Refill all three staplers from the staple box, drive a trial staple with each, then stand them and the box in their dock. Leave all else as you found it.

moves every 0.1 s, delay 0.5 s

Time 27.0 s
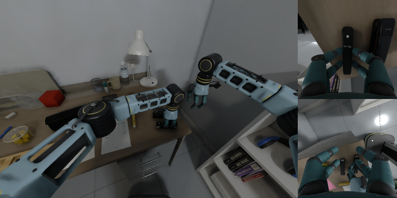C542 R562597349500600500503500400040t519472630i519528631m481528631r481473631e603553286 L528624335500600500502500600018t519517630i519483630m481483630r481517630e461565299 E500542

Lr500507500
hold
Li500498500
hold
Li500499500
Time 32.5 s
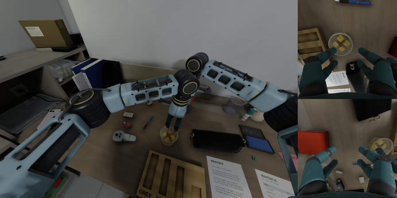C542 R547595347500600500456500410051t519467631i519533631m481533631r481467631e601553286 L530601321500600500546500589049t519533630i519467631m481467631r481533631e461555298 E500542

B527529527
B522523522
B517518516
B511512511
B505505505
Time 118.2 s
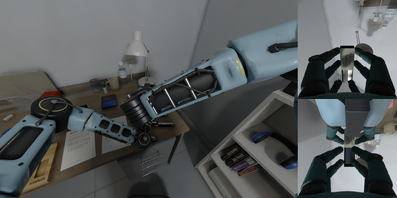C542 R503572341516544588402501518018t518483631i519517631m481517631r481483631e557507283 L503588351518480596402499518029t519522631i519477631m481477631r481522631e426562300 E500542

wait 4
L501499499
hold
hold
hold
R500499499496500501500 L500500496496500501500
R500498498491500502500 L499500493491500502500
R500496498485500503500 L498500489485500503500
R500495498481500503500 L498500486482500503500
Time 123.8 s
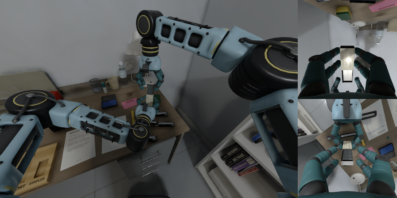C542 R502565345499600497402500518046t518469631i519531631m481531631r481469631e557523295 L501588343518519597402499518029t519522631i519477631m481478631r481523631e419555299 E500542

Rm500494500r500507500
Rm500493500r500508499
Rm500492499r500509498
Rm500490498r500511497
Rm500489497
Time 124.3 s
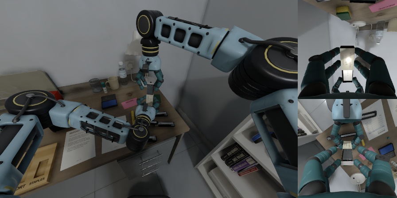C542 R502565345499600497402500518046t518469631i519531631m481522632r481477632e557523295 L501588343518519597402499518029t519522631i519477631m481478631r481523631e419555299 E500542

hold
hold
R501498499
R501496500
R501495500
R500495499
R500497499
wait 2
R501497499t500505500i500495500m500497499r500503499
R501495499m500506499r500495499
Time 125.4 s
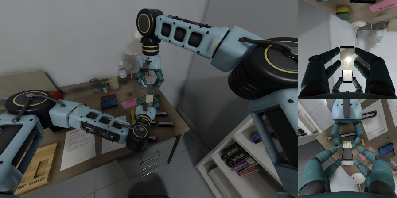C542 R502564345499600497402500518046t518469631i519531631m481522632r481478632e557523294 L501588343518519597402499518029t519522631i519477631m481478631r481523631e419555299 E500542

R501491500502500500500i500496500m500506498r500494498
R501489500504500500500t500501500m500506498
R501489500507500499500m500502499r500498499
R501490499510500498500m500499500r500501500
hold
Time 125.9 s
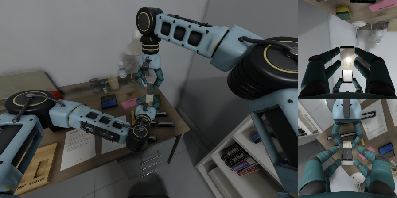C542 R502563345499600497402500518039t518473631i519528631m481523632r481477632e556523294 L501588343518519597402499518029t519522631i519477631m481478631r481523631e419555299 E500542

hold
hold
R500499499501500500500
hold
hold
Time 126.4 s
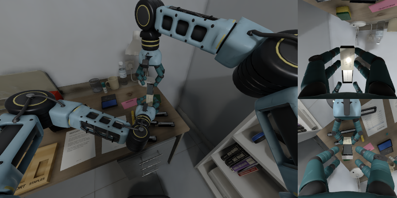C542 R502558346501600507402500518037t518474631i519527631m481526631r481474631e558520293 L501588343518519597402499518029t519522631i519477631m481478631r481523631e419555299 E500542

hold
hold
R500502498507500499500t500505500i500495500m500496500r500504500
R500504498516500497500
R500506497525500495500t500505500i500495500m500496500r500504500e520483488
R501507496530500495500t500505500i500495500m500496500r500504500e519480485
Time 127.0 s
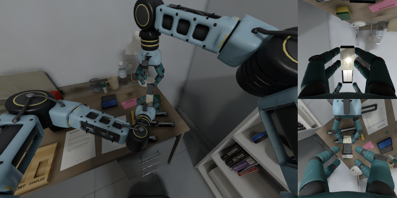C542 R502558346501600508402500518037t518474631i519527631m481526631r481474631e558520293 L501588343518519597402499518029t519522631i519477631m481478631r481523631e419555299 E500542

R500508496532500494500t500504500i500495500m500496500r500504500e515480484
R500509496532500495500t500503500m500496500r500504500e508482485
R499507497527499496500t500502499i500496499
R499506497520499497500t500508497i500488495m500489496r500511496
R500503497512500498500t500503499i500496499m500497499r500503499
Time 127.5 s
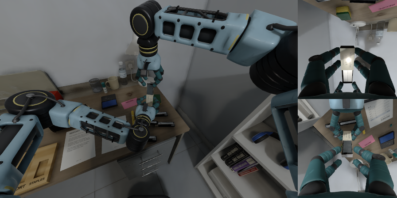C542 R502561346507592537402500518023t518481631i519520631m481521631r481479631e564515289 L501588343518519597402499518029t519522631i519477631m481478631r481523631e419555299 E500542

R500501498t500506498i500491497m500491497r500509497
Rt500496502i500506502m500504502r500496502
Rt500495502
Ri500507503
hold
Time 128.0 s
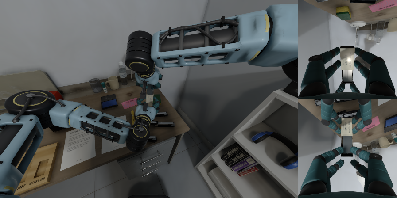C542 R502563346511575565402499518008t518487629i519511629m481513629r481487629e566509284 L501588343518519597402499518029t519522631i519477631m481478631r481523631e419555299 E500542

hold
R501501499
R501503499
R501505498500499499500
R501505498
hold
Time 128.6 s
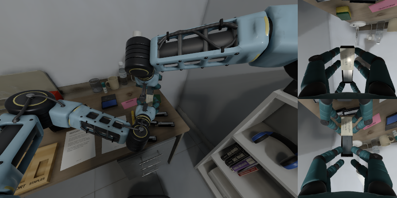C542 R502563346512574566402499518018t518483631i519517631m481517631r481483631e566508284 L501588343518519597402499518029t519522631i519477631m481478631r481523631e419555299 E500542

hold
hold
R499497494
R499495489
R499498484
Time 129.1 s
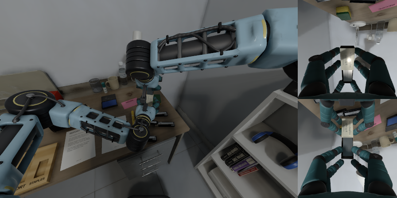C542 R502565346512574566402500517018t518483631i519517631m481517631r481483631e566509284 L501588343518519597402499518029t519522631i519477631m481478631r481523631e419555299 E500542

R500505482
R501513483
R502516487e499499499
R502512492
hold
hold
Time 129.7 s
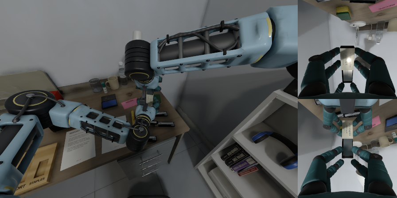C542 R502564342512574566401500517018t518483631i519517631m481517631r481483631e567508283 L501588343518519597402499518029t519522631i519477631m481478631r481523631e419555299 E500542

hold
hold
hold
hold
R500501500502501500500 L500500500502500499500
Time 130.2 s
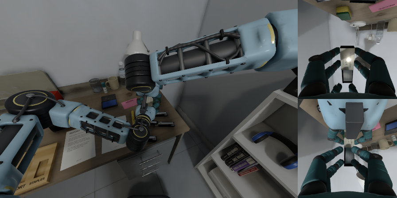C542 R502569338512574566402500517018t518483631i519517631m481517631r481483631e567507283 L501588343518519597402499518029t519522631i519477631m481478631r481523631e419555299 E500542

R501502502505501500500 L501500502505500499500
R501503503509501499500 L501500505509500498500
R501503504513500498500 L502500508512500498500
R501503504515500497500 L502500509514500498500
R501503503515500497500 L502500509515500497500
R501503502514500497500 L502500509515500497500
R500502501513500497500 L502499508514500498500
R500502500512500498500 L502500507511500498500
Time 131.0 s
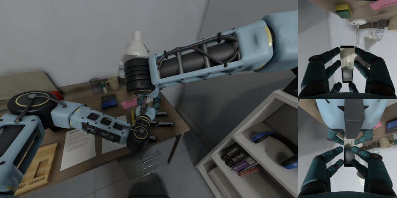C542 R502570339513570571402500518018t518483631i519517631m481517631r481483631e565507283 L502588345518512598402499518029t519522631i519477631m481478631r481523631e420557299 E500542

R500501499510500499500 L501499505510500498500
R501501499508500499500 L501499504507500499500
R501500499505500499500 L501499502505500499500
R501500499503500499500 L501499501
hold
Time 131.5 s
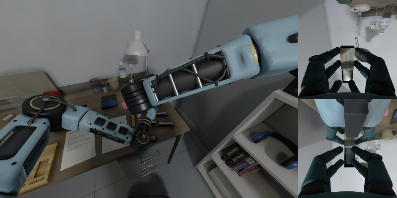C542 R502571341516552584402500518018t518483631i519517631m481517631r481483631e560506282 L502587349518490598402499518029t519522631i519477631m481478631r481523631e424561300 E500542

L500499499501500500500
hold
hold
hold
hold
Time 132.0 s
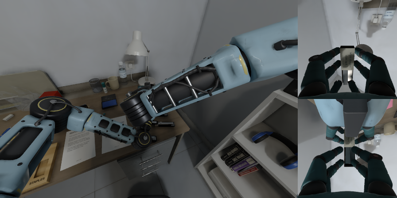C542 R503571341516544588402500518018t518483631i519517631m481517631r481483631e557506282 L503587351517481597402499518029t519522631i519477631m481478631r481523631e425562300 E500542

Rm500495501r500505501
hold
Rm500494500r500506500
Rm500493499r500507499
Rm500492498r500508498
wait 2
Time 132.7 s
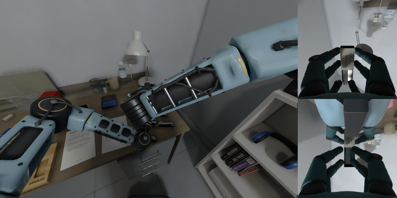C542 R503571341516544588402500518018t518483631i519517631m481515631r481485631e557506282 L503587351518481597402499518029t519522631i519477631m481478631r481523631e425562300 E500542

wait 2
R500499499498500501500 L500500498498500501500
R500498498495500501500 L500500496495500501500
R500496498490500502500e510499499 L499500492490500502500e494492499
R500495498484500503500 L498500488484500503500e489489498
R500494498479500504500 L498499484479500504500e486487497
R500494498476500504500 L498498482476500504500e487485497
R500494499476500504500 L498497482476500504500
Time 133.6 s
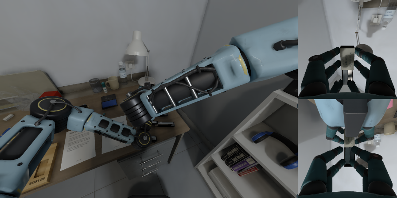C542 R503571341516547587402500518018t518483631i519517631m481513632r481488632e558506282 L503587350518485597402499518029t519522631i519477631m481478631r481523631e425562300 E500542

R501494500477500505500 L497496484477500504500
R501494500480500504500 L498496485480500504500
R500494500483500504500 L499496487484500503500
R500494499488500503500 L499497490488500502500
R500494499491500502500 L499497493491500502500
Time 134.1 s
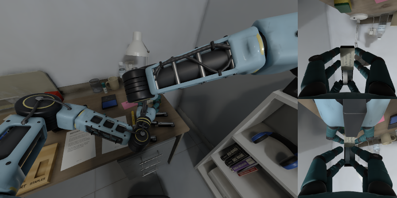C542 R502569340513573567402501519018t518483631i519517631m481513632r481488632e565507283 L501588344518517597402499518029t519522631i519477631m481478631r481523631e420556299 E500542

R500493500
R501492500 L499499498
R502483497499501500500 L495506500499501500500
R507475492496504501500e504492493 L489512502
R524478487487512505500e516496494 L475507502499503500500
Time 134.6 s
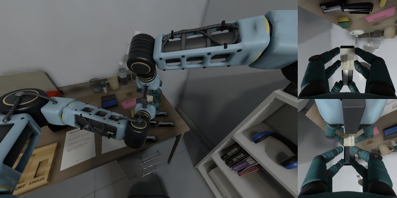C542 R502567340509586550402500518018t518483631i519517631m481513632r481488632e568511286 L501587339517538591402499518029t519522631i519477631m481478631r481523631e417553298 E500542

R543487485478520509500e530505497 L463498502498504501500
R557497485471527513500e540514500 L458492507498505501500
R561505488468529515500e542521501 L459491514498505501500
R553518500468530519500e537529506 L458490519498505501500
R542533513469530522500e531537511 L454489519498506501500
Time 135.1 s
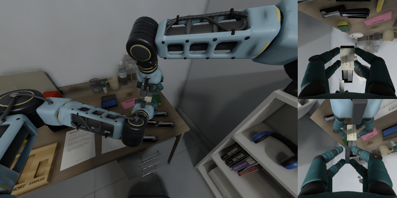C542 R505560338510589544403499523018t518483631i519517631m481513632r481488632e570509284 L497590340518540590402499520029t519522631i519477631m481478631r481523631e413553296 E500542

R532546525471531525500e524544516 L449487515498506500500
R525553531474531526500e519548517 L445486510498505500500
R523557534477531528500e518552514 L443485504498505500500
R522559534481530530500e519555509 L443485499499505501500
R522560534485530533500 L443485493499505501500
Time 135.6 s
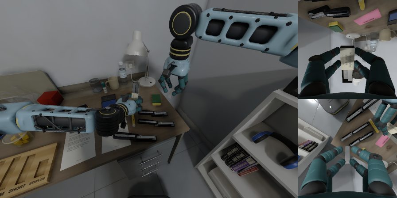C542 R527565336494600498422496562018t518483631i519517631m481513632r481488632e587519285 L478586346524543587404498528029t519522631i519477631m481478631r481523631e391550281 E500542

R521559533488530534500e520568499 L445485488498505501500
R520558530491529532500e516571495 L447486483498505501500
R519556527492527529500e508569493 L452487480498505501500
R514551518495519520500e500557493 L461490480498505501500
R507545510498511512500e493544497 L472492482499504500500
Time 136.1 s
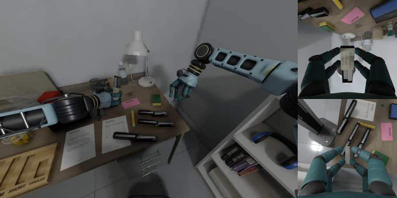C542 R536589350446582479459497591018t518483631i519517631m481513632r481488632e596541290 L454580347531546583407499536029t519522631i519477631m481478631r481523631e376551255 E500542

R502538503500505505500e491530500 L484496488
R500531500 L493498494
R500520499
hold
hold
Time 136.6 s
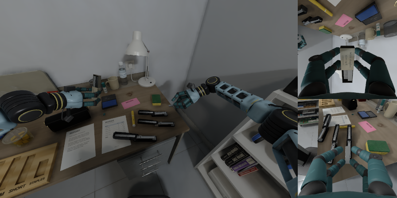C542 R542613361415552495493499600018t518483631i519517631m481513632r481488632e599568289 L434575339537548579410499543029t519522631i519477631m481478631r481523631e373557232 E500542

hold
hold
hold
hold
hold
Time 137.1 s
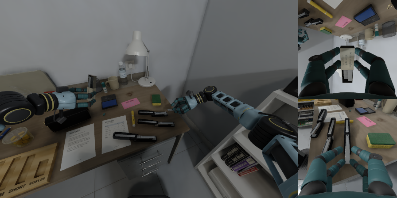C542 R542620361415552496494499600018t518483631i519517631m481513632r481488632e597573289 L433575339538548579410499543029t519522631i519477631m481478631r481523631e373558230 E500542

hold
R490500499
R480502498500500501500
R472503497500499501500
R469503497500499502500
R471503498
R474503498
R481504498
R489506498
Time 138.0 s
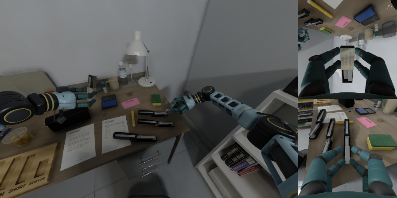C542 R535621361414551495494499600018t518483631i519517631m481513632r481488632e595574289 L433575339538548579410499543029t519522631i519477631m481478631r481523631e373558230 E500542

R495507498
R499506498
hold
hold
hold
